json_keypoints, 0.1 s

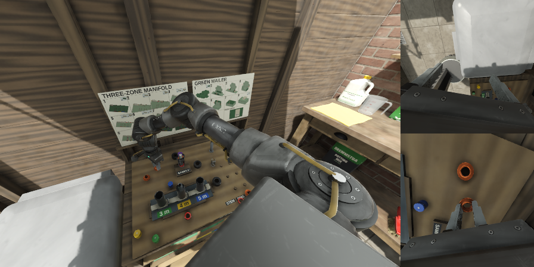R 630 -176 65, 0 0 -100, 98 18 0, 24. L 441 352 346, 0 0 -100, 80 -60 0, 110. Base. Camera 115 -56 693, 58 -51 -64, -66 -75 0
{"right": {"points": [629.7, -175.8, 184.7, 608.8, -179.6, 64.6, 651.6, -171.5, 64.8]}, "left": {"points": [441.1, 352.8, 465.9, 493.3, 313.4, 346.1, 389.4, 391.5, 345.7]}, "base": [0.0, 0.0, 0.000]}

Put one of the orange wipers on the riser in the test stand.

{"right": {"points": [596.9, -178.8, 220.5, 580.1, -187.4, 100.4, 614.4, -169.5, 100.6]}, "left": {"points": [440.4, 352.4, 466.3, 492.6, 313.0, 346.5, 388.7, 391.2, 346.1]}}
